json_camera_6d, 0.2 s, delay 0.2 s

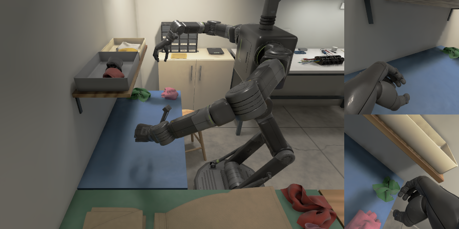R -69 -362 1406, 0 84 55, -100 3 -4, 31, tips 15 24 124, 21 70 125, 4 70 125, -13 70 122, -28 72 109. L -109 86 978, 8 28 95, 96 22 -15, 23, tips 15 -27 124, 21 -65 126, 4 -66 125, -13 -67 121, -28 -68 109. Base. Camera 1538, 0 -84 -55
{"right": {"position": [-0.069, -0.362, 1.406], "rotation": [0.055, 0.546, -0.836, -0.998, 0.033, -0.045], "gripper": 0.031, "thumb": [0.015, 0.024, 0.124], "index": [0.021, 0.070, 0.125], "middle": [0.004, 0.070, 0.125], "ring": [-0.013, 0.070, 0.122], "little": [-0.028, 0.072, 0.109]}, "left": {"position": [-0.109, 0.086, 0.978], "rotation": [0.251, -0.933, 0.256, 0.964, 0.218, -0.150], "gripper": 0.023, "thumb": [0.015, -0.027, 0.124], "index": [0.021, -0.065, 0.126], "middle": [0.004, -0.066, 0.125], "ring": [-0.013, -0.067, 0.121], "little": [-0.028, -0.068, 0.109]}, "base": [0.000, 0.000, 0.000]}

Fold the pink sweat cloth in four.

{"right": {"position": [-0.070, -0.310, 1.452], "rotation": [0.052, 0.546, -0.836, -0.999, 0.028, -0.045], "gripper": 0.031, "thumb": [0.015, 0.024, 0.124], "index": [0.021, 0.070, 0.125], "middle": [0.004, 0.069, 0.125], "ring": [-0.013, 0.070, 0.122], "little": [-0.028, 0.073, 0.109]}, "left": {"position": [-0.109, 0.086, 0.978], "rotation": [0.251, -0.934, 0.255, 0.964, 0.219, -0.150], "gripper": 0.024, "thumb": [0.015, -0.028, 0.124], "index": [0.021, -0.065, 0.126], "middle": [0.004, -0.066, 0.125], "ring": [-0.013, -0.067, 0.122], "little": [-0.027, -0.069, 0.109]}, "base": [0.000, 0.000, 0.000]}
